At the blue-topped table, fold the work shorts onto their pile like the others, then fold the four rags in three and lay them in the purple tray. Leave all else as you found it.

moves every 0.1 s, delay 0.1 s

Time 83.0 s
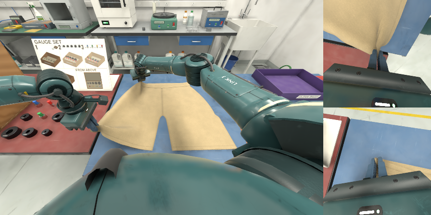C549 R462608408476582551591500542008e531546332 L434596307500600500501500400004e381523256 E478549

R503493500 L515473499
R503492500 L518474499
R503493500 L519475499
R504493500 L519475499
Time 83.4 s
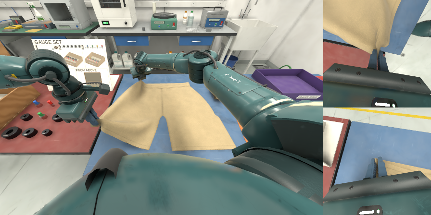C549 R464604408476582551591500542008e533544333 L440584307500600500501500400004e384517258 E478549

R503493499 L520475499
R503493500 L520475499
R503494500 L522478499
R503494500 L525480499e517484510
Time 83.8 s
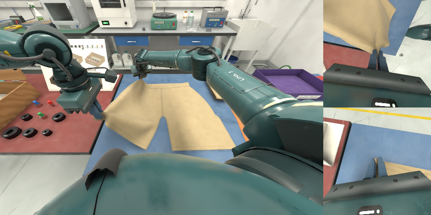C549 R465601408476582551591500542008e535542334 L448574306500600500501500400004e389512261 E478549

R504494500 L527481499
R504494500 L526481499
R504494500 L526482499
R503495500 L525483499
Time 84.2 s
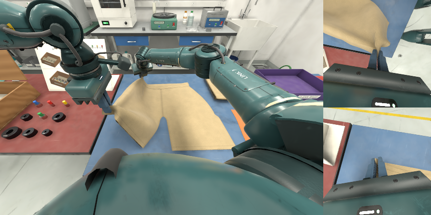C549 R466599408476582551591500542008e538540334 L459565306500600500501500400004e396506266 E478549

R502497500 L516489499
hold
R499500501
hold
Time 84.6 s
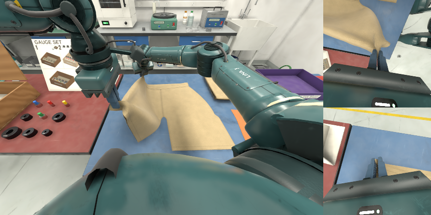C549 R467597408476583551591500542008e539539335 L466561306500600500501500400004e401503269 E478549

hold
hold
hold
B499497500
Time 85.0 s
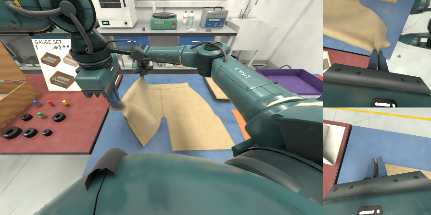C549 R467597408476583551591500542008e539539335 L466561306500600500501500400004e401503269 E478549

B497493500
B495488500
B493483500
B492478500
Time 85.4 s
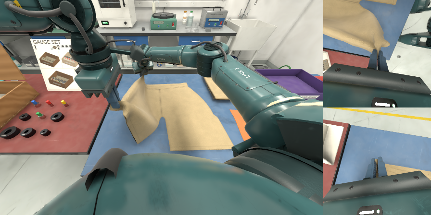C549 R467597408476583551591500542008e539539335 L466561306500600500501500400004e401503269 E478549

B491475500
B489472500
B487469499
B487466499
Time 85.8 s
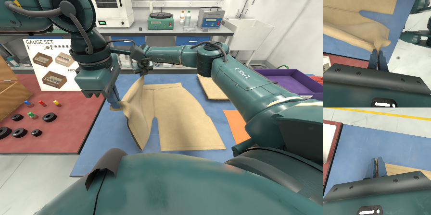C549 R467597408476583551591500542008e539539334 L466561306500600500501500400004e401503269 E478549

B486464500
B486462500
B485462500
B485462500
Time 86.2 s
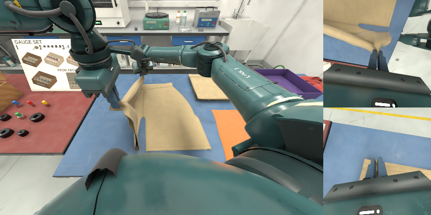C549 R467597408476583551591500542008e539539334 L466561306500600500501500400004e401503269 E478549

B485462500
B486463499
B487465499
B488468500
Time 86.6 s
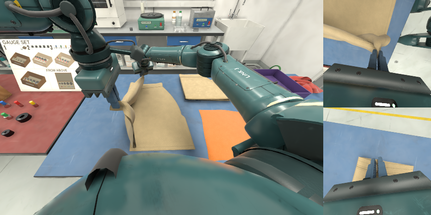C549 R467597408476582551591500542008e539539335 L466561306500600500501500400004e401503269 E478549

B489471500
B490474500
B491478500
B493482500
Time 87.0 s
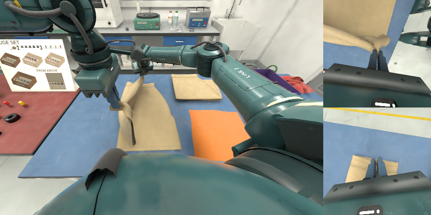C549 R467597408476582551591500542008e539539335 L466561306500600500501500400004e401503269 E478549

B494486500
B496491500
hold
hold
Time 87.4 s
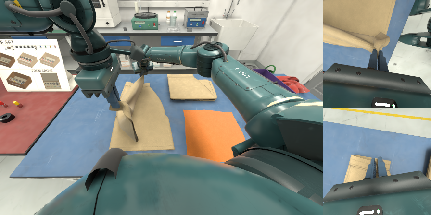C549 R467597408476582551591500542008e539539334 L466561306500600500501500400004e401503269 E478549

hold
hold
hold
R500500500 L500500500
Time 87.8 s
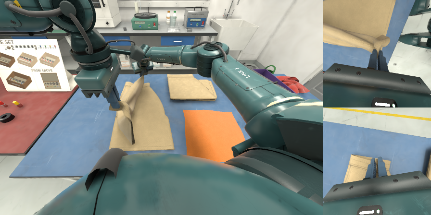C549 R467597408476582551591500542008e539539335 L466561306500600500501500400004e401503269 E478549

hold
hold
hold
hold
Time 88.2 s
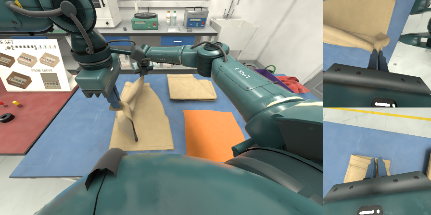C549 R467597408476582551591500542008e539539335 L466561306500600500501500400004e401503269 E478549

hold
hold
hold
hold
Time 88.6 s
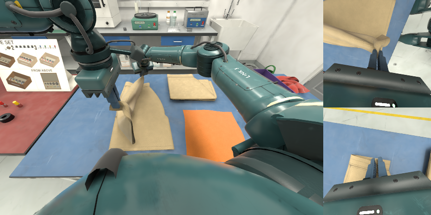C549 R467597408476582551591500542008e539539335 L466561306500600500501500400004e401503269 E478549

hold
hold
hold
R499500500 L499499499
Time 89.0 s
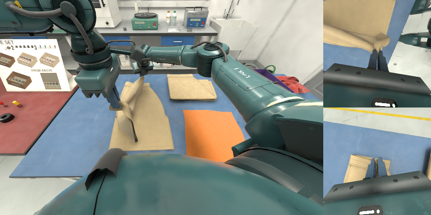C549 R467597408476582551591500542008e539539335 L466561306500600500501500400004e401503269 E478549

R496498500 L492497499
R493496499 L484495498
R491495499 L479494497
R491495500 L479494497
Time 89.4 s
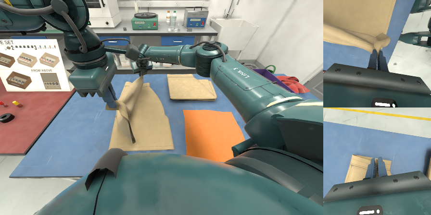C549 R466596407476582551591500542008e537539334 L463560306500600500501500400004e399503267 E478549

R492497500 L479496498
R492498500 L477499498
R492499500 L476501498
R491499500 L475501498
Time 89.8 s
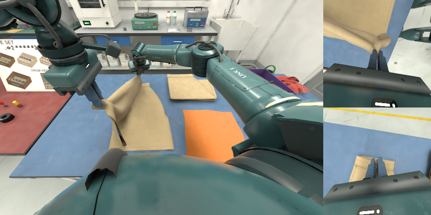C549 R462595407476583551591500542008e534539334 L453558305500600500501500400004e392505261 E478549

R491499500 L476501497
R491499500 L476501497
R492499500 L476501497e489502485
R493499500 L477501498
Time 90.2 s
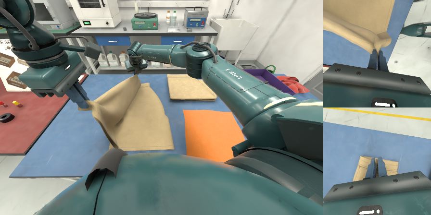C549 R458594407476583551591500542008e529539332 L443559304501600501501501400005e386508255 E478549

R496499501 L486500498
L494500499
hold
hold
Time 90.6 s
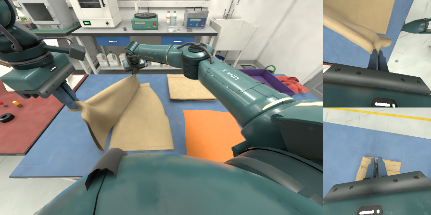C549 R456594406476583551591500542008e527539332 L437559304501600501501501400005e383508251 E478549

hold
hold
hold
hold
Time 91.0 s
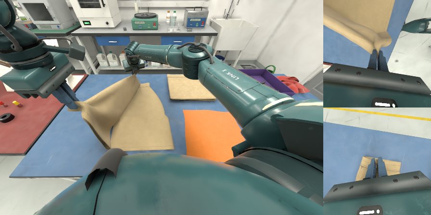C549 R456594406476583551591500542008e527539332 L437559304500600501501501400005e383508251 E478549

hold
hold
hold
hold
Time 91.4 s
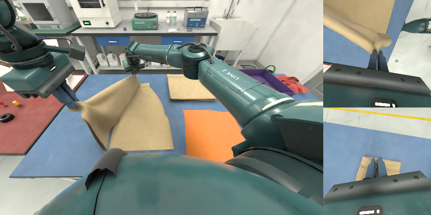C549 R456594406476583551591500542008e527539332 L437559304500600501501501400005e383508251 E478549

hold
R502502501 L504507498500500503500
R502503501 L507515498500500505500
R502504502 L509519498499500506500
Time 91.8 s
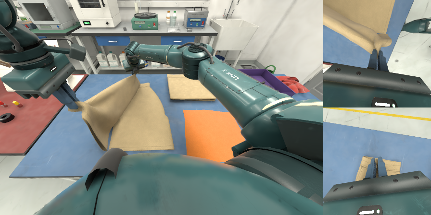C549 R456594406476583551591500542008e527539332 L437560304499600501501501400005e384508252 E478549

R502503502 L509518499499500505500
R502503501 L512518499499500506500
R503504501 L515517499500500506500
R503504501 L516516500500500507500
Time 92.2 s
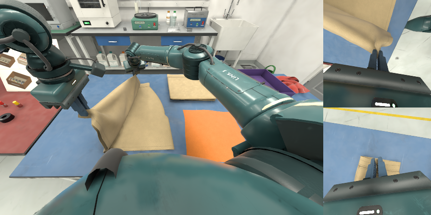C549 R457595407476583551591500542008e528540332 L441568303491600500501500400004e387508258 E478549

R503504500 L516516500500500507500
R503504500 L516516500500500507500
R504504500 L516516500500500506500
R503504501 L516516500500500506500
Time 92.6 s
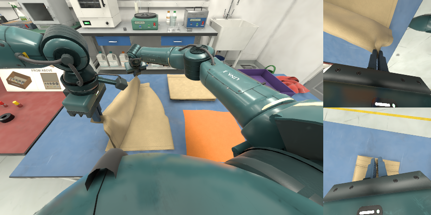C549 R458597407476582551591500542008e529541332 L448575303480598500501500400004e395508266 E478549

R503504501 L516516500500500506500
R503504500500500503500 L517515500500500506500
R503505500500500506500 L518515500500500506500e527500518
R504505500500500507500 L519514500500500506500
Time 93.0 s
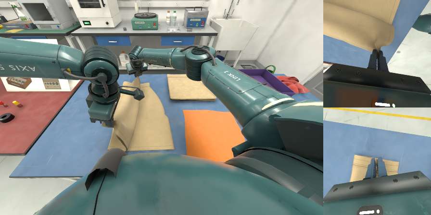C549 R459598407475582551591501542008e531541333 L455582303471596499501500400004e405509275 E478549

R503504500500500507500 L519514500500500505500
R503504501500500507500 L519515500500500505500
R503505500500500507500 L519515500500500505500
R504505500500499507500 L519515500500500506500
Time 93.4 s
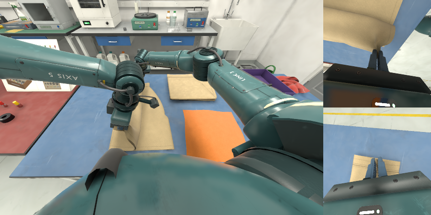C549 R461600407467579552590510542007e537543334 L463588304463593499501500400004e417510282 E478549

R504504500499499507500 L519514500500500506500
R504504500499500506500 L521514500500500504500
R503504500500500506500 L521514500500500502500
R504505501500500507500 L521513500501500502500
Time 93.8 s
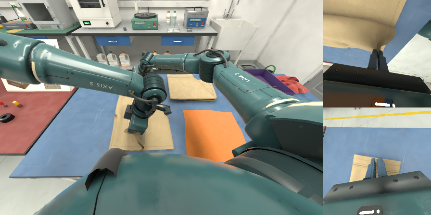C549 R462602407459576551589520542007e543545335 L471594304456590499502499400004e429514288 E478549

R504506500500500507500 L522513500501500502500
R504506501500500507500 L522514500500500502500
R503504500500500506500 L520513500
R503503500500500504500 L512508500500500501500
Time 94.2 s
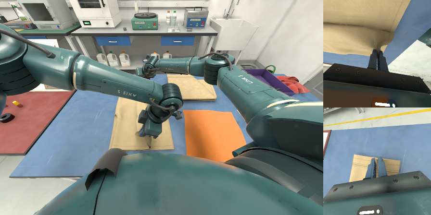C549 R464604408452571551586528542007e548548335 L481600304453588499502500400004e440519290 E478549

hold
hold
hold
hold
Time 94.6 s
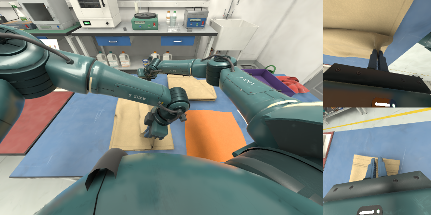C549 R465605408449570551585532542007e550549335 L484602304452588499502500400004e444521291 E478549

hold
R502502501 L507502499
R504504501 L514504499
R506505501 L518505498
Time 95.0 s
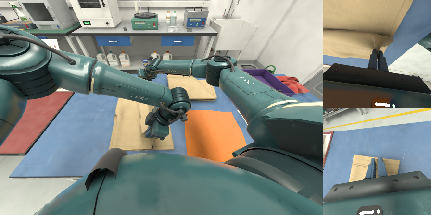C549 R465606408449570551585531542007e550549335 L486603304452588499502500400004e445521291 E478549

R506504500 L517505499
R505504500 L517505499
R505504500 L517505498e509518502
R505505501 L517505498e503535504
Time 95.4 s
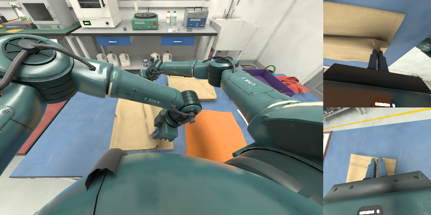C549 R467607408449570551585531542007e552550335 L493605304452587499502500400004e452524291 E478549

R505504501 L516504499e499545504
R503502501 L510502499e500532501
L504501499e500513500
hold
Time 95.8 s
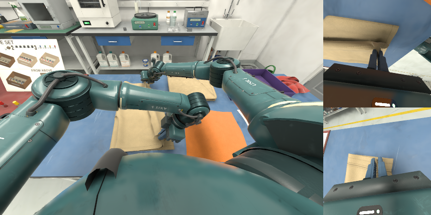C549 R469609408449570551585531542007e553550334 L498606303452588499502500400005e453538292 E478549

hold
hold
R500500501500500500505 L499503499500500499510
R500501501500500500508 L497506499499500499509
R499501501 L496507499499500500500
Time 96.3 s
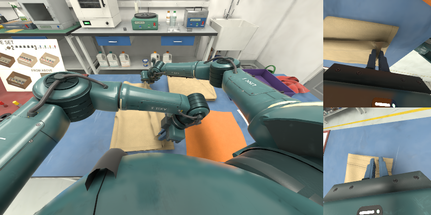C549 R469609408449570551585531542015e553550335 L498607303452588500502500400013e453539293 E478549

R499502500500500500509 L497506501500500500507
R504501500 L502505501500500498500
R508501500500500500508 L506504500500500496513
R510501500 L509503500500500495500
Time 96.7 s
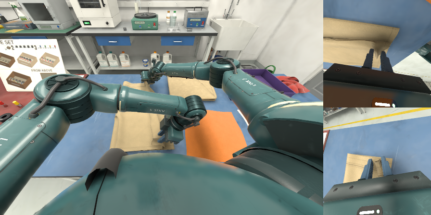C549 R470610408450570551585531542028e553551335 L498610303454589499501500400025e452541293 E478549

R509501500 L510503500500500494500
R512501500500500500503 L512502500500500492500
R516500500500500500505 L514500500500500491504
R518499499 L515499500501500490500
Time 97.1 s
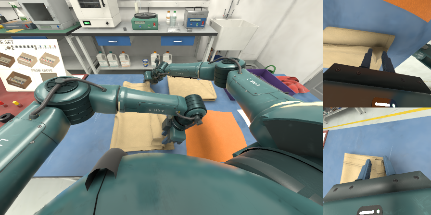C549 R475610408449570551585531542037e557551334 L502611303463593499501500400031e451542293 E478549

R517498499500500500503 L516499500501500490500
R517499499 L516499500500500490500
R517498499500500500505 L515498500500500490510
R517490497 L512491500500500491500
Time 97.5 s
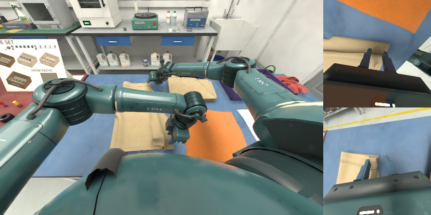C549 R483609408449570551585531542044e564550334 L509610303477597500501500400036e449543293 E478549

R516481494500500500505 L509482500500500493510
R516477493 L508477500500500493500
R516478492500500500504 L506478500500500493504
R517479491500500496500 L495479502500500495500
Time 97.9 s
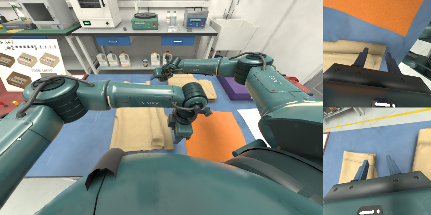C549 R489601405449569551585531542054e573546332 L513603303488599500501500400054e446541293 E478549

R518480488500500492504 L485479503500500497504
R519480487499500491500 L480479504500500497500
R519480486499500491504 L480479504500500497504
R519480487500500490500 L480479504500500498500
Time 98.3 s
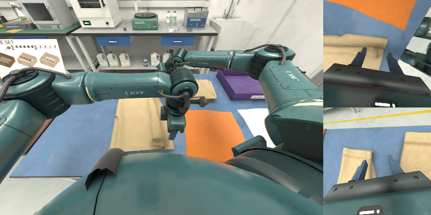C549 R497593400457574551588522542062e581540330 L507594304494600500502500400062e438538293 E478549

R518481487500500490504 L480479503500500498504
R519480487500500491500 L480479504500500498500
R518480486500500491504 L480480503499500498504
R519480486500500490500e509484494 L480479504499500498500
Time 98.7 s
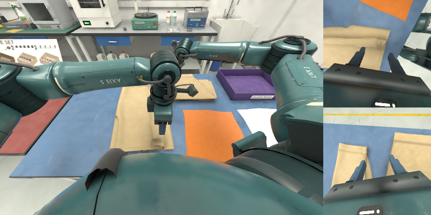C549 R506584394468579552590510542070e586534327 L499585306497600500502500400069e428534291 E478549

R517482487500500491500 L481480504500500497500
R511489493500500494500 L488488502
R504497498
hold
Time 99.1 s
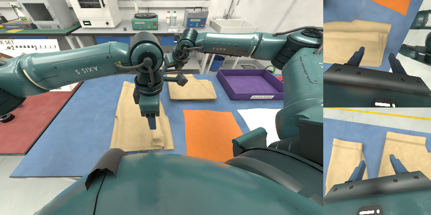C549 R511578390476582552591500542070e590529325 L492578307500600500501500400070e420531289 E478549

hold
L499500500
hold
L496509503500500500505
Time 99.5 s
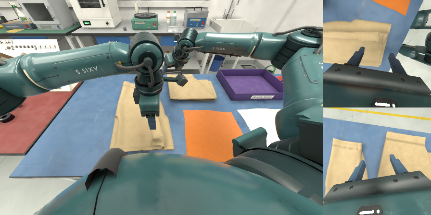C549 R511578390476582552591500542070e590529325 L492578307500600500501500400070e420531288 E478549

L489524509
L482536513500500500505
L480539514
L480539514500500500505
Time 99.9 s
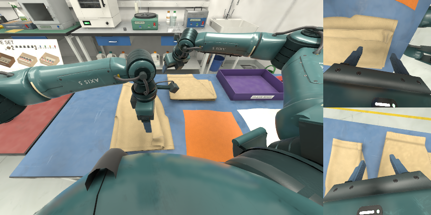C549 R511578390476582552591500542070e590529325 L487589311500600500501500400080e417536287 E478549

L481538514
L485540511
L493542507
L500537504
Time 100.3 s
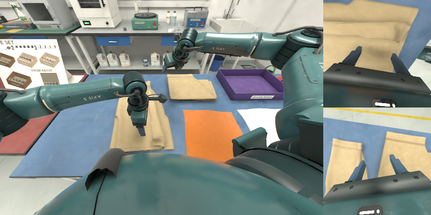C549 R511578390476582552591500542070e590529325 L480606316500600500501500400085e412545285 E478549

L504525502
L506513501
L510505501
L514501501
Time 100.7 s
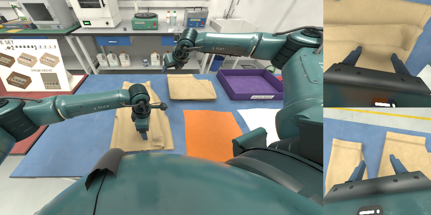C549 R511578390476582552591500542070e590529325 L482616316500600500501500400085e414551285 E478549

L515500501
L514499502
L514499502
L514500502
